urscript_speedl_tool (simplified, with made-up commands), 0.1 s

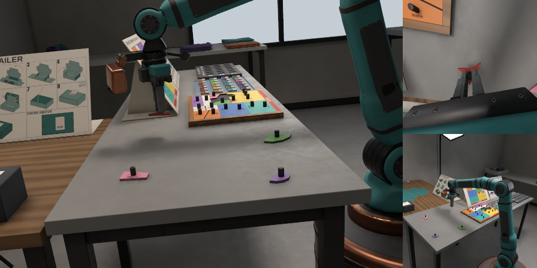R -136 244 1075, 0 100 0, 43 0 -90, 11. Camera 331, -3 30 96, 100 9 0

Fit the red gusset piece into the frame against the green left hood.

speedl(in_tool([0.209, -0.197, -0.002, 0.04, 0.04, 1.08]), a=5)
rq_move(255)
